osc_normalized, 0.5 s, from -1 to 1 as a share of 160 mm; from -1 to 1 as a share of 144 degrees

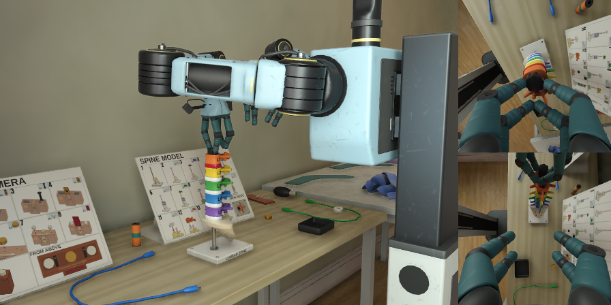R 425 -106 371, 0 39 -92, 100 0 0, 57, tips 19 -37 131, 19 37 131, -19 37 131, -19 -37 131. L 442 62 308, -4 -8 -100, 93 -36 -1, 23, tips 18 20 131, 19 -19 131, -19 -7 126, -19 7 126. Base. Camera -386 934 466, 66 -73 -15, -74 -67 -1

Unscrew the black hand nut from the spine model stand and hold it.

[0.000, 0.000, 0.000, 0.000, 0.000, 0.000, -0.04, 0.000, 0.000, 0.000, 0.000, 0.000, 0.000, 0.000, 0.000, 0.000, 0.000, 0.000, 0.000, 0.106, 0.040, 0.004, 0.000, -0.002, 0.419, 0.86, 0.000, 0.000, 0.000, 0.000, 0.000, 0.000, 0.000, 0.000, 0.000, 0.000, 0.000, 0.000, 0.000, 0.000, 0.000]
